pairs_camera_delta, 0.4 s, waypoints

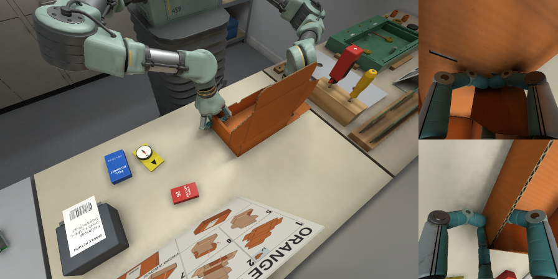R 18 -54 699, 16 57 80, 46 67 -57, 10, tips 0 -12 128, 12 4 129, -15 -1 127. L 237 -70 739, -13 70 70, 99 6 12, 5, tips 0 10 128, 7 -3 127, -12 -6 130. Base. Camera 578, 1 -55 -84

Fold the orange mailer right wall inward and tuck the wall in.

R: position x=+0 y=+3 z=+1 rotation rx=+0.2 ry=+0.1 rz=+0.2 grip=-10 thumb thumb_x=+0 thumb_y=+4 thumb_z=-3 index index_x=-9 index_y=-3 index_z=-7 middle middle_x=+10 middle_y=+1 middle_z=-3 | L: position x=+1 y=-36 z=-54 rotation rx=+0.2 ry=+0.0 rz=+0.2 grip=+22 thumb thumb_x=+0 thumb_y=+11 thumb_z=+6 index index_x=+11 index_y=-8 index_z=+6 middle middle_x=-6 middle_y=-4 middle_z=+3 | base forward=+0 left=+0 turn_left=+0.0
